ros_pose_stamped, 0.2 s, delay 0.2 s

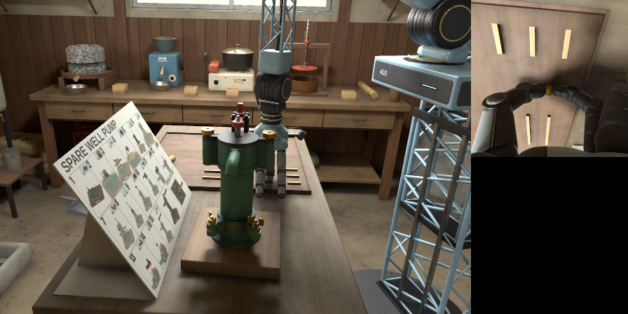R 524 -28 897, 0 0 -100, 24 97 0, 9, tips 0 -18 159, 30 121 161, 0 14 161, -30 121 160. Base. Camera 859 985 1392, -21 -90 -37, -98 21 2
pose: {position: {x: 0.5244, y: -0.0285, z: 0.8971}, orientation: {x: -0.122, y: -0.993, z: -0.001, w: 0.002}}
gripper: {position: 0.0094}
thumb: {thumb_x: 0.0000, thumb_y: -0.0183, thumb_z: 0.1587}
index: {index_x: 0.0303, index_y: 0.1206, index_z: 0.1607}
middle: {middle_x: 0.0000, middle_y: 0.0143, middle_z: 0.1606}
ring: {ring_x: -0.0303, ring_y: 0.1212, ring_z: 0.1601}
base: {forward: 0.0000, left: 0.0000, turn_left: 0.000}

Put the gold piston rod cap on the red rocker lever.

pose: {position: {x: 0.5244, y: -0.0284, z: 0.9008}, orientation: {x: -0.122, y: -0.993, z: -0.001, w: 0.002}}
gripper: {position: 0.0000}
thumb: {thumb_x: 0.0000, thumb_y: -0.0160, thumb_z: 0.1560}
index: {index_x: 0.0303, index_y: 0.1192, index_z: 0.1620}
middle: {middle_x: 0.0000, middle_y: 0.0089, middle_z: 0.1579}
ring: {ring_x: -0.0303, ring_y: 0.1189, ring_z: 0.1614}
